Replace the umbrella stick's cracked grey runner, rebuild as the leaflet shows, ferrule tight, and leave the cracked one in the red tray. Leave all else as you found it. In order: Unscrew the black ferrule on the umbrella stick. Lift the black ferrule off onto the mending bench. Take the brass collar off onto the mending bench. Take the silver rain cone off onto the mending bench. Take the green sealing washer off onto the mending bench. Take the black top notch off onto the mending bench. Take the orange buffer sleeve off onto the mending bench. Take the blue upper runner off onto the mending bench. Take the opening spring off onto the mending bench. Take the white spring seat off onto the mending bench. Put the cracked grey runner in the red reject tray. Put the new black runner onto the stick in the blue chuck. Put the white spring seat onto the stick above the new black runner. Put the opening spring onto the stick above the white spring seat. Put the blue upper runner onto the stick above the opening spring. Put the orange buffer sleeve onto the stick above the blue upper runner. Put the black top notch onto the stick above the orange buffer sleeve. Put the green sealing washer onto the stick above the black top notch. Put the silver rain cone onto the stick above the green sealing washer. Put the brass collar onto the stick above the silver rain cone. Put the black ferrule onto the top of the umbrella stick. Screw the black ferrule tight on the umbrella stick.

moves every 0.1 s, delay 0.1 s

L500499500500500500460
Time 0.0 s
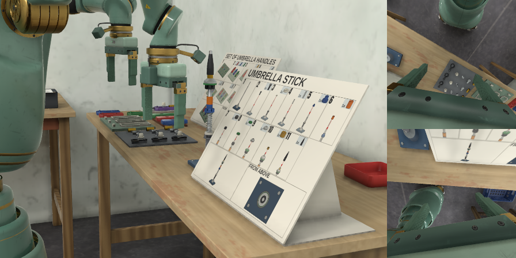C511 R483550518500600499561500421110e461443475 L447539614499600500439499579110e400478668

L501494500500499500460
L502485500500497500460
R499499500 L506474501500493500480
L512464502500488500500
L517459503500485500500
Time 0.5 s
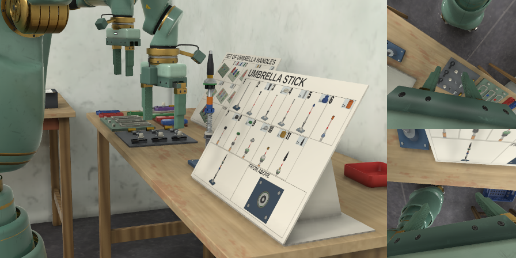C511 R483550518500600499561500421110e461443475 L449532614499600500433499574050e400474668

L519459503500485500500
L519460503500485499500
L519460503500485499500
L517464503500487499500
L513472501500492500500
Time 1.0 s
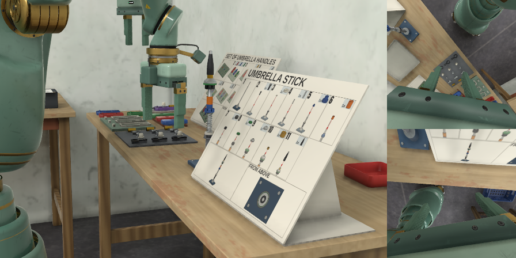C511 R483550518500600499561500421110e461443475 L458512616500600500416500555050e402462661

L508483501500496500500
hold
hold
L499500500
B502497496
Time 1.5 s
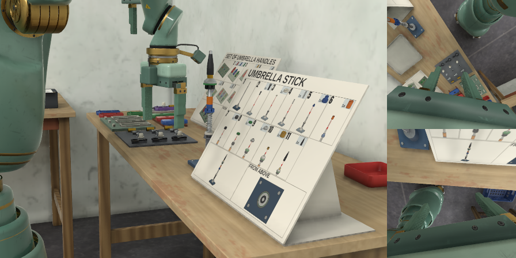C511 R483550518500600499561500421110e461443475 L462504616500600500412500548050e402457656

B506490487
B511481475
B515472464
B519466455
B521462450
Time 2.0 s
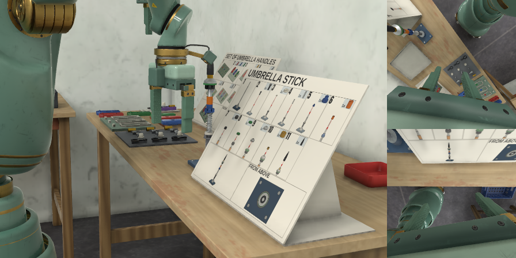C511 R488550507500600499556499417110e463442465 L474504607500600500416500554050e417458650

B521460448
B520461450
B519466455
B515473464
B510481476
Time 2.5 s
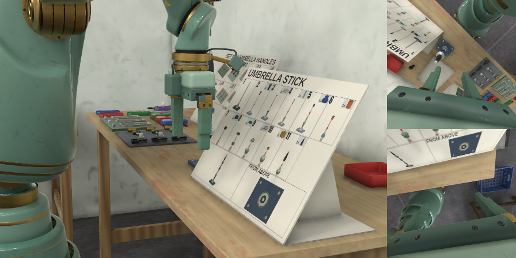C511 R499551473499600500539500408110e465443439 L504504573500600500428500569050e453457629

B505491489
hold
hold
hold
hold
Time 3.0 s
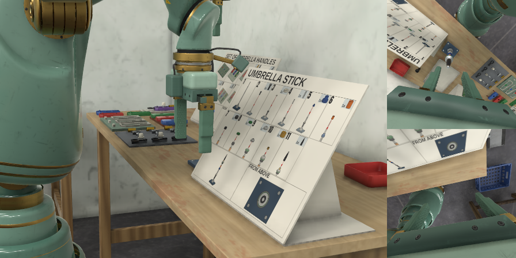C511 R499550468500600499536500407110e465443432 L507504568500600500430500571050e462457623

hold
hold
L500509500
L501519500
L502529500
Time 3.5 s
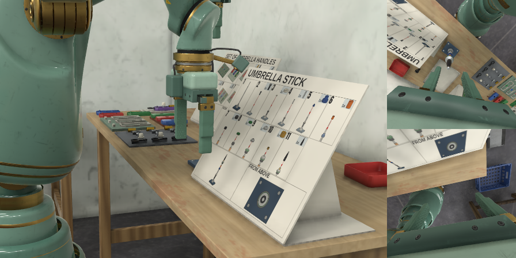C511 R499550468500600499536500407110e466442433 L507507567500600500430500571050e462458623

L503534500
L503535500
L503532499
L502524500
L501516500
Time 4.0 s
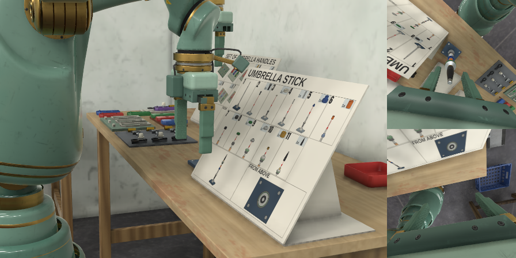C511 R499550468500600499536500407110e465443433 L509524567500600500430500571050e465468625

L500508500
hold
hold
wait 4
L500498500
hold
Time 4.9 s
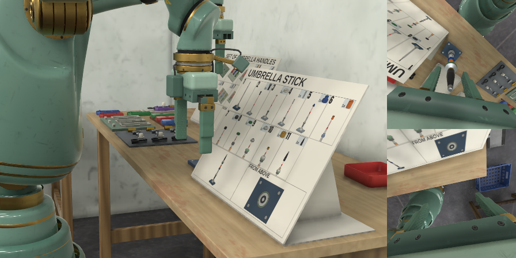C511 R499550468500600499536500407110e465443433 L509527567500600500430500571050e466471625

L499499499
hold
L499500500500500500460
L500500500500500500460
L500500500500500500470
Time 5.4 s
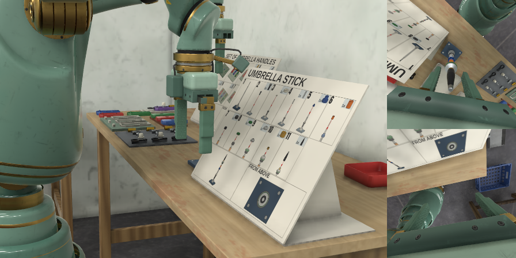C511 R499550468500600499536500407110e465443433 L509527567500600500430500571038e466471625

hold
L499499501500496500500
L499499501500478500500
L499499501500458500500
L499499501500447500500e502511502
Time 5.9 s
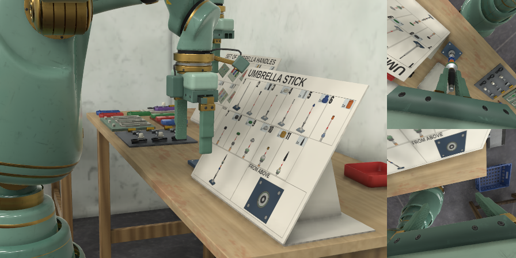C511 R499551468500600499536500407110e465443433 L510527567500600500426500567016e466471625

L499499501499445501500
L499499501499445501500
L499499501499445501500
L499499501500445501500
L499499501500445501500
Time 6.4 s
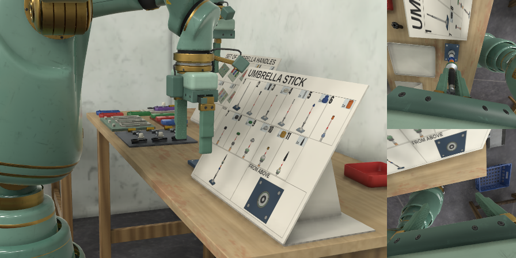C511 R499550468500600500536500407110e465443433 L510527567500600500405500469016e467476626

L498499501499445501500
L498499502499445501500
L498499502499445501500e502513501
L499500502499445501500
L499500501499445501500
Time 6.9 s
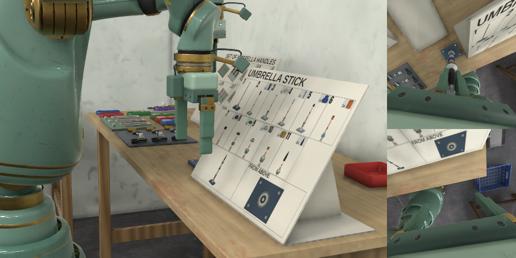C511 R499551468500600500536500407110e465443433 L510527567501600500475501403016e467480626

L499500501499445501500
L499500502499445501500
L499500502499445501500e501514499
L499500502499445501500
L499500502499445500500
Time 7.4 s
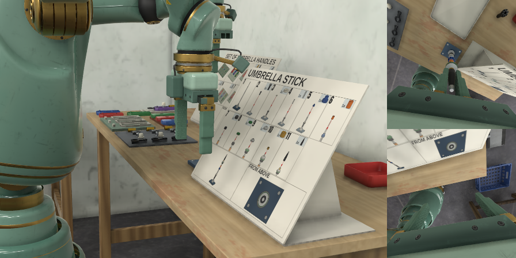C511 R499551468500600500536500407110e465443433 L510527567500600500569500427016e468486625

L499500502500445500500e500505500
L499500502500445501500e499500502
L499500502499446501500e500499501
L499500502499446501500
L499500502500445501500
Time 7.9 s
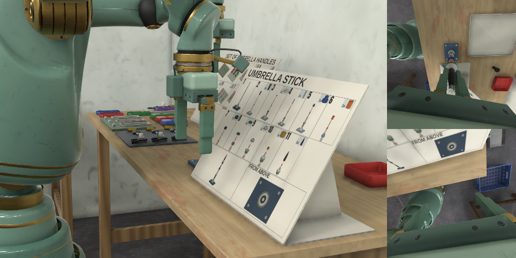C511 R499551468500600500536500407110e466443433 L510527567500600500600500509016e468488625

L498500502500448501500
L498500502500467501500
hold
hold
hold
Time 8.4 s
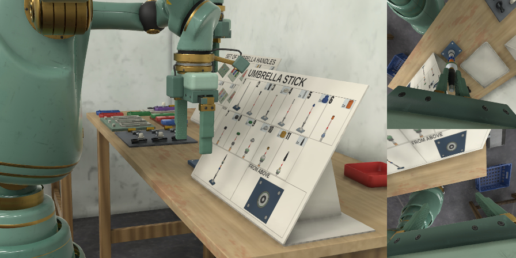C511 R499551468500600500536500407110e466443433 L510527567501600500564499577016e469492624

L499500502499500501514
hold
hold
hold
L499499499500513500500
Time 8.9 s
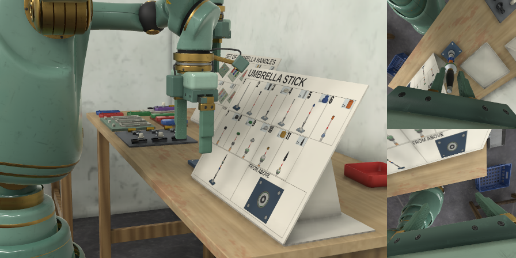C511 R499550468500600499536500407110e466443433 L509527568500600499563501578030e469492624

L499499499501535499500
L499499500500550499500
L499500500500555500500
L500499500500556500500
L500499500500557499500
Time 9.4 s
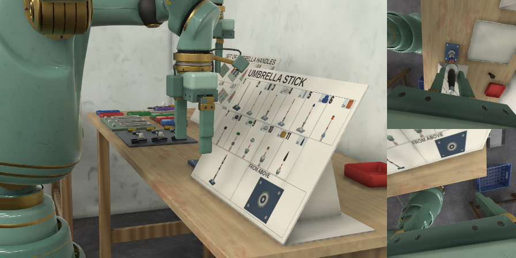C511 R499550468500600499536500407110e466443433 L509527567500600500599500515030e468487625

L499499500500556499500
L499499500500556499500
L500499500500556500500
L500499500500556500500e499492500
L499499499500556499500
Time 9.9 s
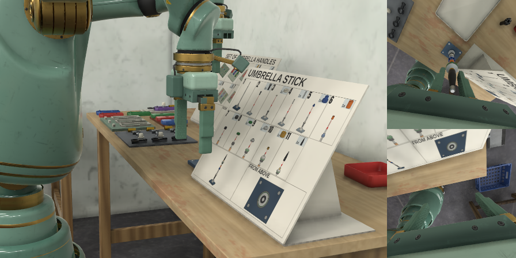C511 R499550468500600499536500407110e466443433 L509527567499600500563500423030e467480626

L499500499500556499500
L499499500500556499500
L499499500500556500500
L500499500500556499500
L500499500500556499500
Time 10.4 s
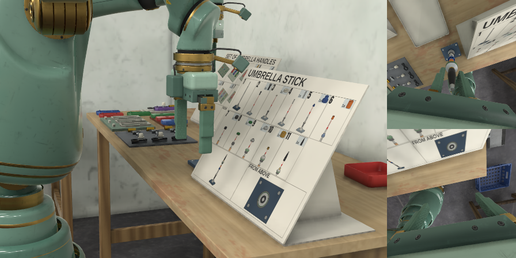C511 R499550468500600499536500407110e465443433 L509527567500600500476500403030e467475626

L500499500500556499500
L499500500500556500500e500496498
L499500500500557500500
L500499500500557499500
L500499500500556499500
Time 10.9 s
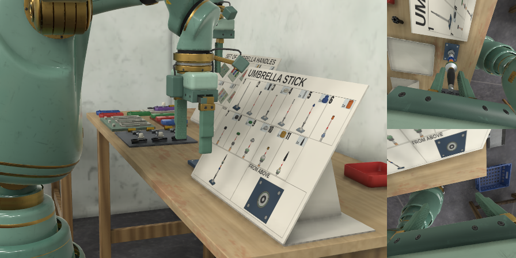C511 R499550468500600499536500407110e466442433 L509527567500600500402500481030e466471625

L499499499500556500500
L499499499500556500500
L499500500500556499500
L500500500500556499500
L500499500501556500500
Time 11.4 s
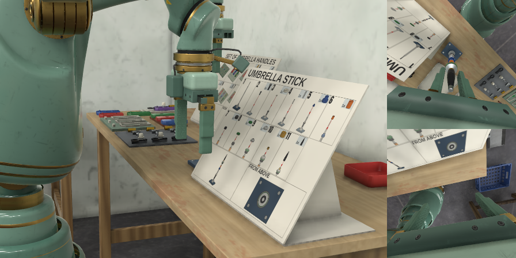C511 R499550468500600499536500407110e466442433 L509527567500600500433500574030e465468625

L500499499501556500500
L499499500500556499500e500499500
L499499500500544499500
L499500500500522500500
hold
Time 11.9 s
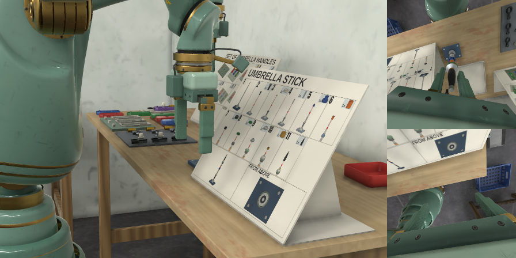C511 R499550468500600499536500407110e466442433 L509527567500600500517500599030e465466624

hold
L500499500500500500500
hold
hold
L499500500500500500478
hold
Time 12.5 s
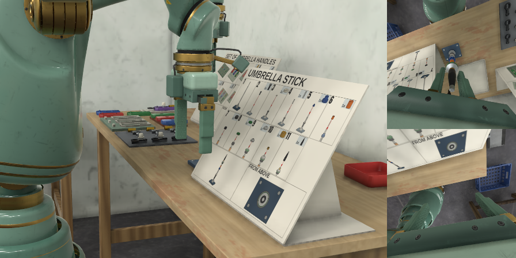C511 R499550468500600499536500407110e466442433 L509527567500600500519500598030e465466624

hold
hold
L499499499500487500500
L499499499500466500500
L499499499500450500500
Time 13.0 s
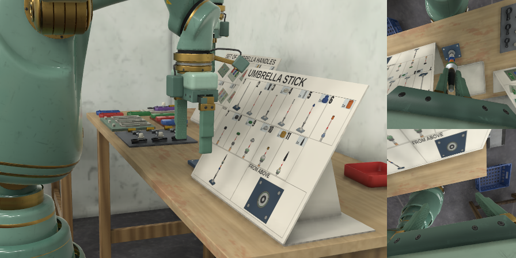C511 R499550468500600499536500407110e466442433 L509527567500600500505500600017e465466624

L499499499500444501500
L499499499499443501500
L499499499499444500500
L499499499499444500500
L499499499499444500500e502510503
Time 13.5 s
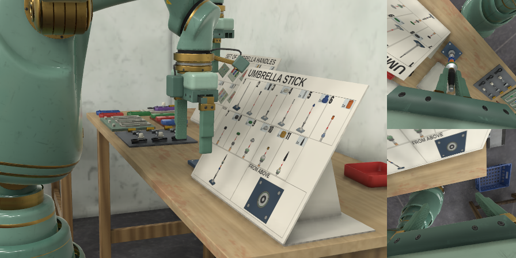C511 R499550468500600499536500407110e466442433 L510527567500600500418500558017e465467624

L499499499499444500500
L498499499499443500500
L498499499499443500500
L498499499499444500500
L498499499499444500500
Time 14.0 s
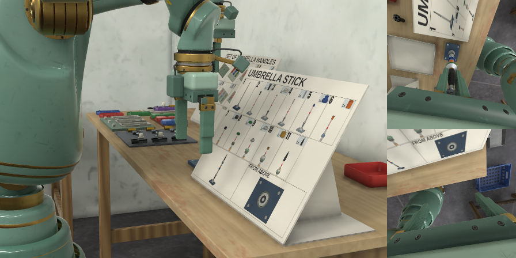C511 R499550468500600499536500407110e465443433 L510527567500600501409500459017e466471625

L498499499499444500500
L498499499499444500500
L498499499499444500500
L498499499499443500500e502513502
L498499499499443500500
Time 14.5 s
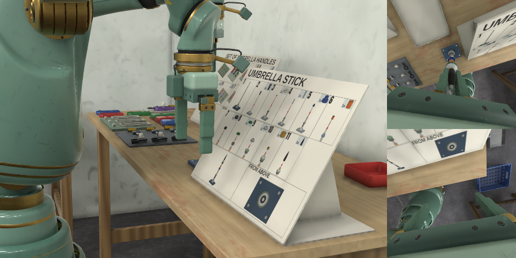C511 R499550468500600499536500407110e465443433 L510527567500600501488501401017e467474625

L498499499499444500500
L498499499499444500500
L498499499498444500500
L498499498498444500500
L498500498499444500500
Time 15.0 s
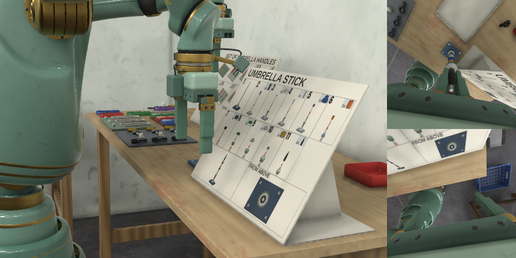C511 R499550468500600499536500407110e465443433 L510526567500600501579500439017e468480625

L498500498499444500500e502516499
L498500498499444500500
L498500498499444500500
L498500498498444500500
L499500498498443500500
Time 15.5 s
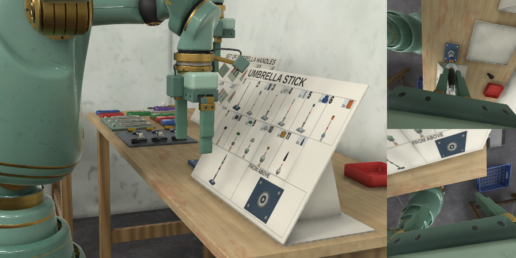C511 R499550468500600499536500407110e465443433 L510526567500600501593500537017e468486624

L499500499499456500500
L499500499499478500500
hold
hold
L499500499499501500513
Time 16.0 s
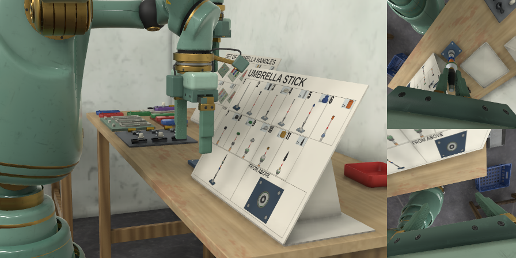C511 R499550468500600499536500407110e465443433 L509526567500600501563499577017e469490624

hold
L499500499
hold
L500499500500504500500
L500499500500523500500
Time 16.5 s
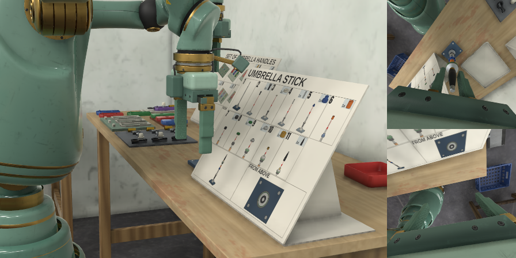C511 R499550468500600499536500407110e465443433 L509527566500600500564500577030e469490624

L499499500500543500500
L499499500500554500500
L499499500500556499500e499491502
L500500500500556499500
L500500501500556499500
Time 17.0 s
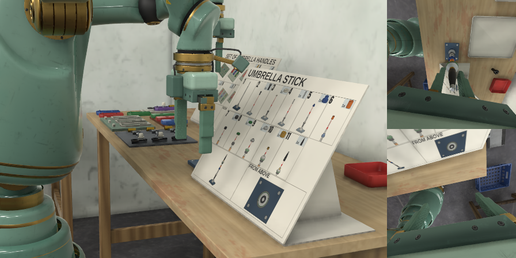C511 R499550468500600499536500407110e465443433 L509526566500600500600500504030e468485625

L500499501500556499500
L499499500500556500500
L499499499500556500500
L500499499500556499500
L500499500500556499500
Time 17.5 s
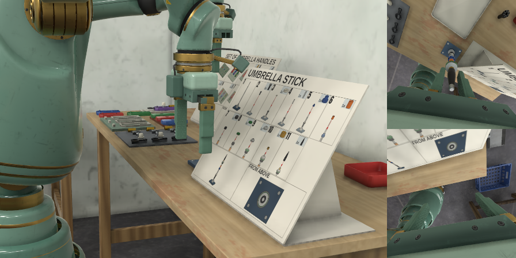C511 R499550468500600499536500407110e465443433 L509527566499600500555500417030e467479625

L499499501500556499500e499493500
L499499500500556499500
L499500500500557500500
L500500500500557500500
L500499500500556499500
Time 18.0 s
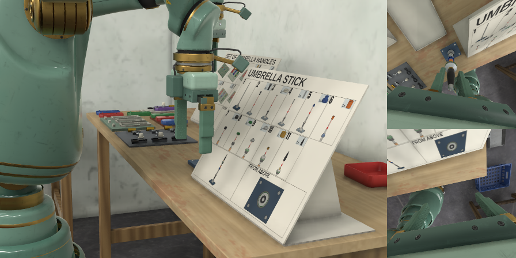C511 R499550468500600499536500407110e466443433 L509527567500600500466500406030e467474625

L499499500500556499500
L499499500500556499500
L500499500500556500500
L500499501500556500500e500498499
L499499500500556499500
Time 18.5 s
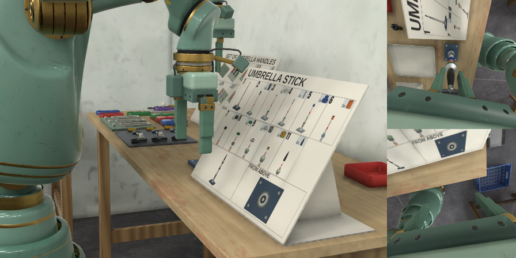C511 R499550468500600499536500407110e465443433 L509526567500600500400500491030e466470625

L499500500500556499500
L500500500500556500500
L500500500500556500500
L500499500500556499500
L499499501501556499500
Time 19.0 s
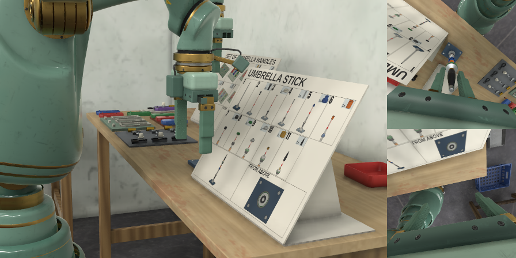C511 R499550468500600499536500407110e466442433 L509527567500600499441500581030e465468624

L499499500501557500500
L499499500500553500500
L500499500500533500500
L500500500500512500500
L499500500500502500500
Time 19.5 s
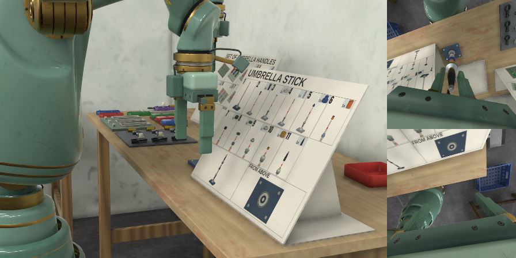C511 R499550468500600499536500407110e466442433 L509526567500600500518500598030e464465624

hold
hold
L500499500500500500479
hold
hold
hold
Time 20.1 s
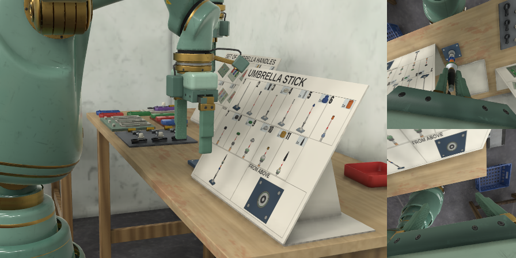C511 R499550468500600499536500407110e466442433 L509526567500600500519500598017e464465624

L499500499500496500500
L499500500500477500500
L499500500500456500500
L499500500500446500500e502507502
L499500500500444500500
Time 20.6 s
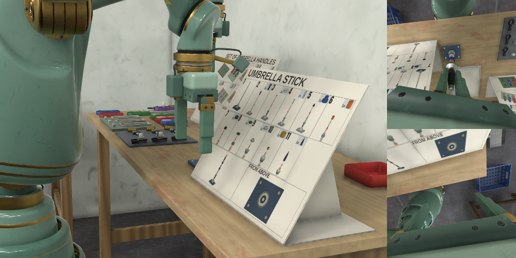C511 R499550468500600499536500407110e466442433 L509526567500600500486500599017e465465624

L499500500500444501500
L499500500499444501500
L499500500499443501500
L499500500500443501500
L499500500500444501500
